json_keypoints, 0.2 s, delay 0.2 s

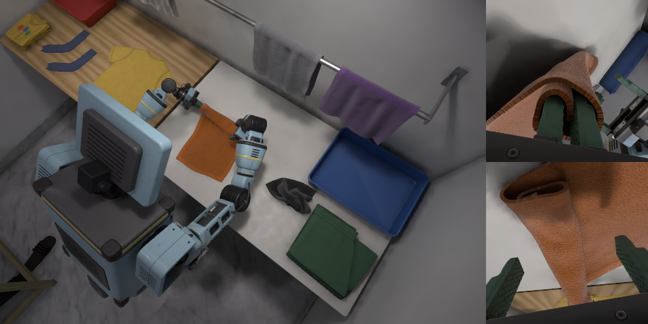R 645 -51 87, 1 55 -84, -99 -8 -7, 95. L 644 146 73, 19 -83 -52, 38 -43 82, 8. Base. Camera 213 -483 1267, 25 25 -94, 61 -79 -5
{"right": {"points": [643.8, -116.1, 187.5, 702.5, -46.1, 90.9, 588.4, -55.1, 83.0]}, "left": {"points": [620.8, 245.8, 135.1, 649.4, 139.9, 84.3, 638.5, 152.1, 60.9]}, "base": [0.0, 0.0, 0.000]}

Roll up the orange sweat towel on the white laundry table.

{"right": {"points": [649.7, -83.9, 162.7, 706.0, -23.4, 58.5, 591.3, -23.8, 59.5]}, "left": {"points": [620.8, 246.0, 135.1, 649.5, 139.9, 84.6, 638.3, 152.4, 60.5]}, "base": [0.0, 0.3, 0.000]}
